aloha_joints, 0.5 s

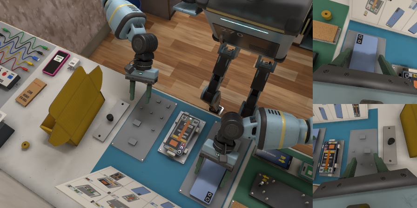R joints 143 62 -120 131 -123 57 68, 516 -243 960, 62 14 -77, 22 -98 0, 50. L joints 107 28 -89 97 -139 75 76, 640 106 888, 65 0 -76, 0 -100 0, 84. Torso joints 391. Base. Camera 882 154 1836, -37 -33 -87, -50 86 -11
[1.875, 0.490, -1.551, 1.697, -2.420, 1.303, 1.323, 0.76, 2.501, 1.082, -2.088, 2.291, -2.154, 0.994, 1.195, 0.46, 0.391, 0.000, 0.000, 0.000]

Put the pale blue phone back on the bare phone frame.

[1.859, 0.488, -1.558, 1.690, -2.437, 1.291, 1.329, 0.76, 2.501, 1.085, -2.088, 2.290, -2.150, 0.988, 1.183, 0.46, 0.391, 0.000, 0.000, 0.000]
